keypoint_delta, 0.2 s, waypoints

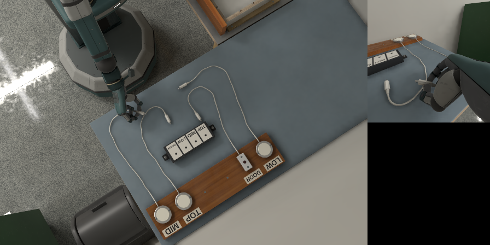R -165 1373 260, 67 71 -23, -35 2 -94, 1, tips 18 36 106, 18 58 107, 6 45 63. Camera 1394, 0 99 16, 100 0 0

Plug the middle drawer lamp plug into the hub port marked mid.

R500496500498500496502500504t501512493i502490494m500499500
